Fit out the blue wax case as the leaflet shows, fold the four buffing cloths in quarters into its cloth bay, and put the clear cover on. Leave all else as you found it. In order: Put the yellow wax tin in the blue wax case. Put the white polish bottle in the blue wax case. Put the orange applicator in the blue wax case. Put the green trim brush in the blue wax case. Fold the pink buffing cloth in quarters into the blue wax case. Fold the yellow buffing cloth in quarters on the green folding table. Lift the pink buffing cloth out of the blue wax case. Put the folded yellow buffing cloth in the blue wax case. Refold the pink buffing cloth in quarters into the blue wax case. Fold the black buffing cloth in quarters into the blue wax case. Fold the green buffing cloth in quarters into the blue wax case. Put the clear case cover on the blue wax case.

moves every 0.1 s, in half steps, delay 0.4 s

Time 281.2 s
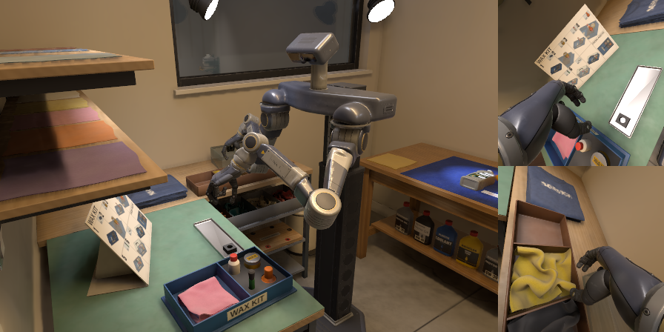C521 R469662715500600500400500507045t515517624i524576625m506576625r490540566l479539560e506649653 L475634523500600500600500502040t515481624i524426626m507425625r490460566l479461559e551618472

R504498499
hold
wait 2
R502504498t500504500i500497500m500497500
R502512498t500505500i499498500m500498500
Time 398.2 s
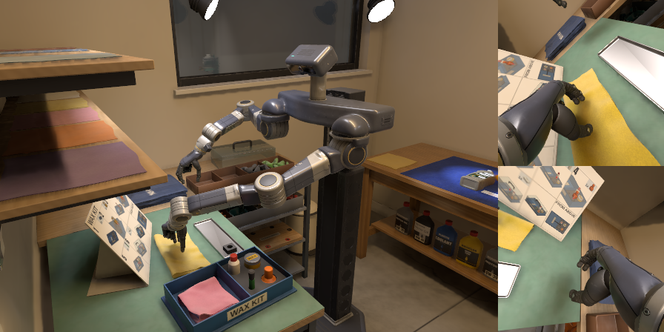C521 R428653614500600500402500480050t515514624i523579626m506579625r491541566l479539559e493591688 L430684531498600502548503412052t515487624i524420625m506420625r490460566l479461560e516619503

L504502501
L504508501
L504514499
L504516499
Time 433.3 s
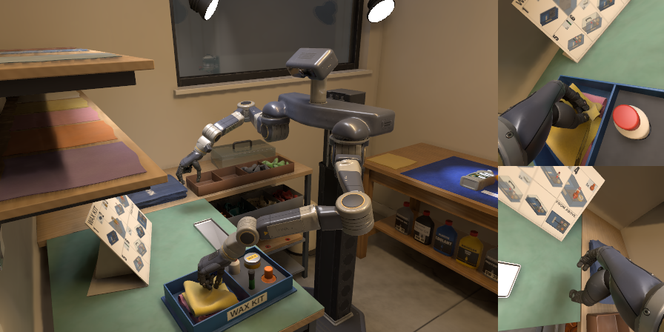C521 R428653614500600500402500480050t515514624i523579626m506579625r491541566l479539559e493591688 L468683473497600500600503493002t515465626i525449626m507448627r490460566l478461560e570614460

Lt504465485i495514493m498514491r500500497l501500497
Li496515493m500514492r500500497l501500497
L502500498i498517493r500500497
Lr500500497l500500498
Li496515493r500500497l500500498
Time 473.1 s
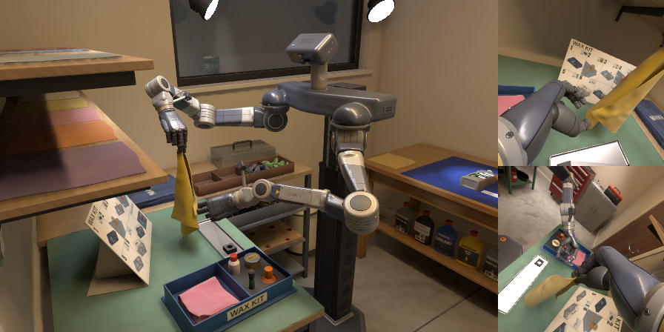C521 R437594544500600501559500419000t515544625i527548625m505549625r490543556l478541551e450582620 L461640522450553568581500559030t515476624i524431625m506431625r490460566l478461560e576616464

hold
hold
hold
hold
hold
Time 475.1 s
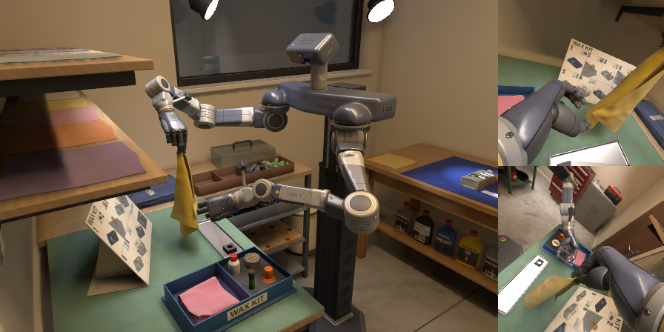C521 R437594544500600501559500419000t515544625i527548625m505549625r490543556l478541551e450582620 L461640522450553568581500559030t515476624i524431625m506431625r490460566l478461560e576616464

L497502504502504498500t500497500i500503500m500503500
L493504507503510496500t501494499i499502500m500503499r500500499l501500499
L486506507503518496500t500498500m500502500r500500501l501500500
L482510509503522496500t500495499i499502500m500503499r500500499l501500499
L480512510503522496500t501489497i500505499m500506498r500500497l500500498
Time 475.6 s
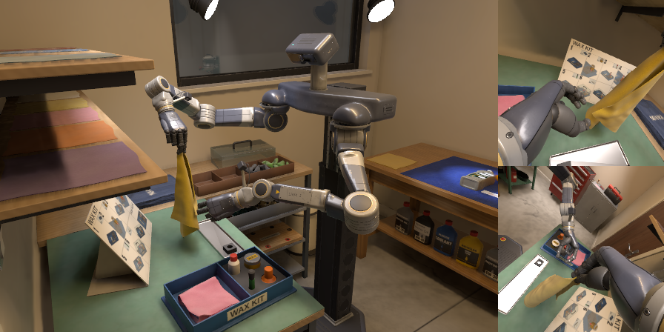C521 R437594544500600501559500419000t515544625i527548625m505549625r490543556l478541551e450582620 L460641522451553569581499558029t515475624i524432625m506432625r490460566l478461560e575615463

L480510510503522495500t500499500i501500500m500501500r500500499l500500499
L480508506503522495500t500505501m500497501r500500501l500500501
L477504504503522496500
L476504508503522496500e412428562
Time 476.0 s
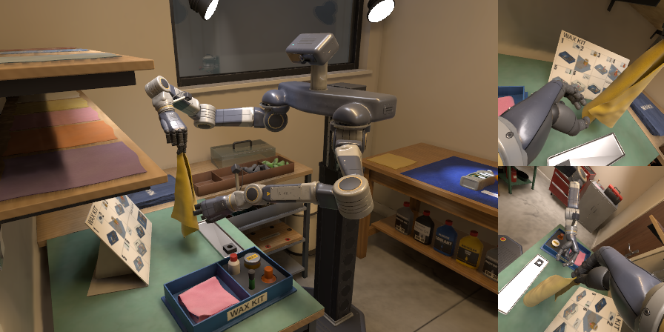C521 R437595544500600501559501419000t515544625i527548625m505549625r490543556l478541551e450582620 L456643525466552578590495543014t516466622i523436625m506437624r490460564l479461558e565595459

L479508512503524495500e435474548
L487514516503522495500e450500535
L490516518503518496500e463518523
L493516523e480528508
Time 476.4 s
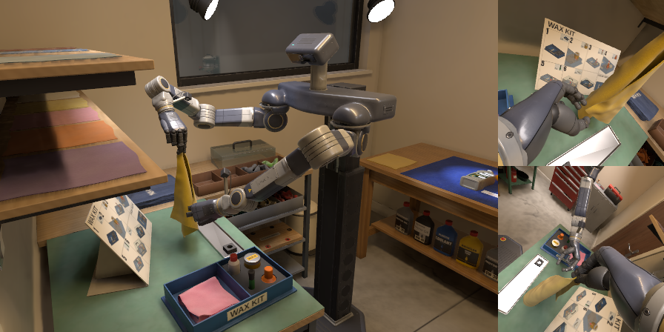C521 R437594544500600501559500419000t515544625i527548625m505549625r490543556l478541551e450582621 L452645526479551583595492529024t515473624i524434625m506434625r490460566l479461560e543567470

L497516526e492532498
L499514528500500500500e497536493
L499512524e499532494
L500510518
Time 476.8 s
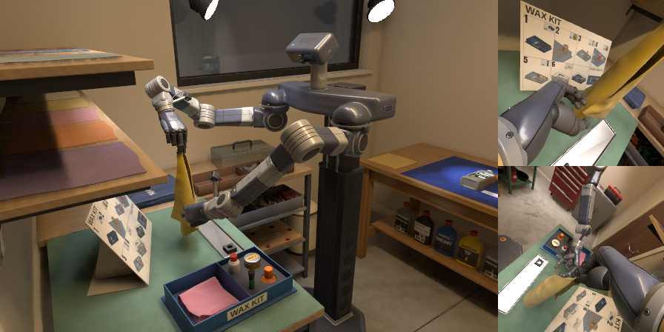C521 R437595544500600501559501419000t515544625i527548625m505549625r490543556l478541551e450582621 L449648530491550586598488517025t515473624i524434625m506433625r490460566l479461560e535569475

L501508515
hold
hold
hold
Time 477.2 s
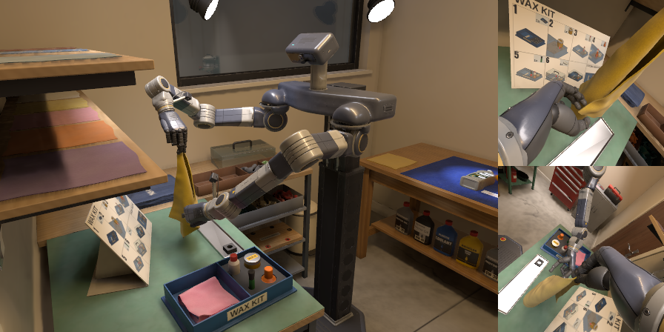C521 R437594544500600501559500419000t515544625i527548625m505549625r490543556l478541551e450582621 L449651535492550586598488517025t515473624i524434625m506433625r490460566l479461560e535575474

hold
hold
hold
hold
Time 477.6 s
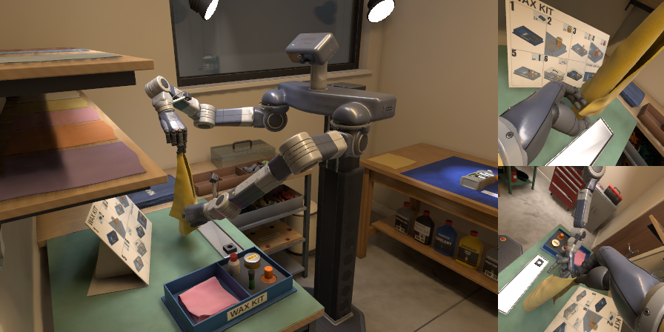C521 R437595544500600501559500419000t515544625i527548625m505549625r490543556l478541551e450582621 L448652536491550586598488517025t515473624i524434625m506433625r490460566l479461560e535576474

hold
hold
hold
hold
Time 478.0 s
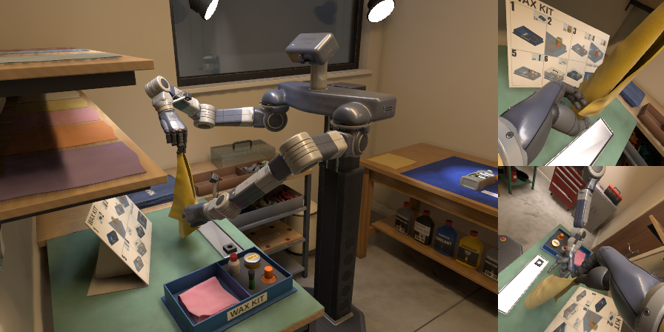C521 R437595544500600501559500419000t515544625i527548625m505549625r490543556l478541551e450582621 L448652536491550586598488517025t515473624i524434625m506433625r490460566l479461560e535576474

hold
hold
hold
hold
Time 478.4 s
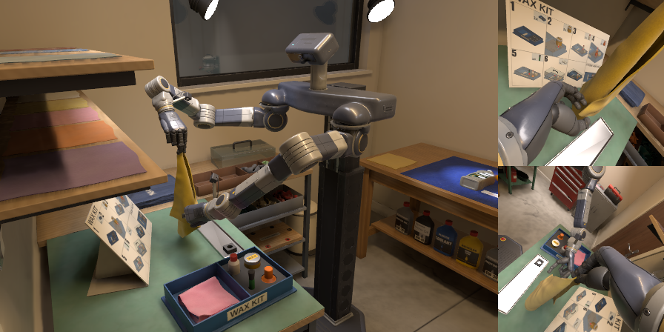C521 R437594544500600501559500419000t515544625i527548625m505549625r490543556l478541551e450582621 L448652536491550586598488517025t515473624i524434625m506433625r490460566l479461560e535576474

hold
hold
hold
hold
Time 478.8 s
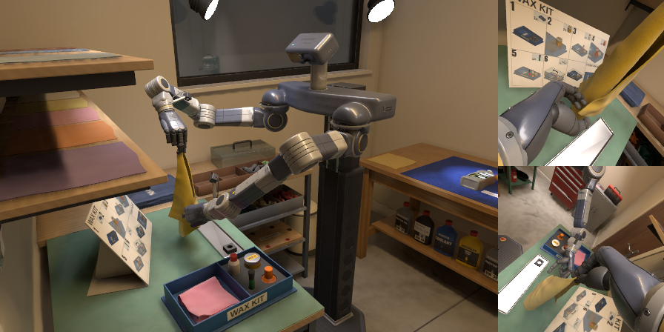C521 R437594544500600501559500419000t515544625i527548625m505549625r490543556l478541551e450582621 L448652536491550586598488517025t515473624i524434625m506433625r490460566l479461560e535576474

hold
hold
hold
hold
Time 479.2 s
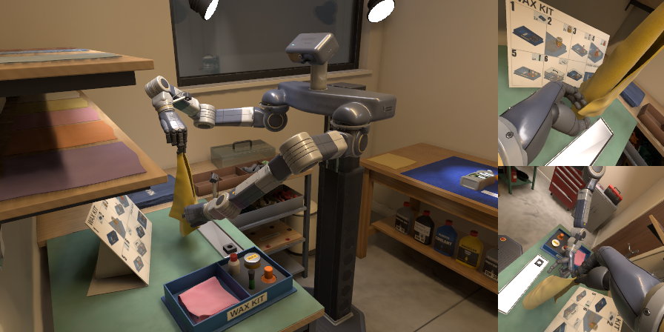C521 R437595544500600501559500419000t515544625i527548625m505549625r490543556l478541551e450582621 L448652536491550586598488517025t515473624i524434625m506433625r490460566l479461560e535576474

L501498504t500496500i500504500m500505500
L501496506
L502496509m500505500
L503498507t500497500i500504500m500505500
Lt500497500i500504500m500505500
Li500504500m500505500
